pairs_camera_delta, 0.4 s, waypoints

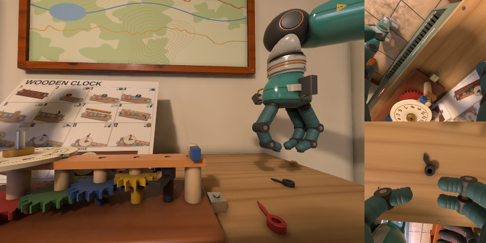R 203 58 239, -1 100 -2, 98 1 21, 28, tips 0 -23 130, 12 22 131, -12 21 131. L -402 -42 54, -1 100 -2, -64 1 77, 126, tips 0 75 146, 12 -74 147, -12 -74 147. Base. Camera 122, 0 -100 2

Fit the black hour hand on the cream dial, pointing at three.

R: position x=+5 y=+71 z=+3 rotation rx=+0.5 ry=+5.5 rz=-0.6 grip=+1 thumb thumb_x=+0 thumb_y=+0 thumb_z=+0 index index_x=+0 index_y=+0 index_z=+0 middle middle_x=+0 middle_y=+0 middle_z=+0 | L: position x=-1 y=+0 z=+0 thumb thumb_x=+0 thumb_y=+0 thumb_z=+0 index index_x=+0 index_y=+0 index_z=+0 middle middle_x=+0 middle_y=+1 middle_z=+0 | base forward=+0 left=+0 turn_left=+0.0
